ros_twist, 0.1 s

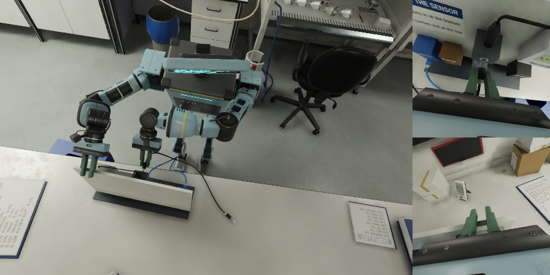R 661 -320 295, 84 0 -54, -1 -100 -2, 20. L 540 -151 204, 60 -2 -80, -1 -100 1, 16. Base. Camera 916 91 1123, -52 -1 -85, -17 98 10

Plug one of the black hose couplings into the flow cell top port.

right_twist: {linear: {x: 0.000, y: 0.000, z: 0.000}, angular: {x: 0.00, y: 0.00, z: 0.00}}
right_gripper: {position: 0.020}
left_twist: {linear: {x: 0.026, y: 0.004, z: -0.003}, angular: {x: 0.00, y: 0.00, z: 0.00}}
left_gripper: {position: 0.000}
cmd_vel: {linear: {x: 0.000, y: 0.000}, angular: {z: 0.00}}
